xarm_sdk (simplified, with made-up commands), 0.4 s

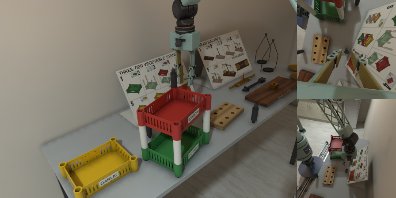R 771 -193 185, -2 2 -100, 98 22 -1, 42. Base. Camera 21 591 683, 71 -51 -48, -62 -78 -9
arm.set_servo_cartesian([770.7, -192.9, 185.1, -179.4, -1.1, 102.6])
arm.set_gripper_position(201)
base.move(0.0, 0.0, 0.0)

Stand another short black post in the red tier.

arm.set_servo_cartesian([780.2, -210.4, 141.9, -180.1, -0.1, 102.6])
arm.set_gripper_position(198)
base.move(0.0, -0.1, 0.0)
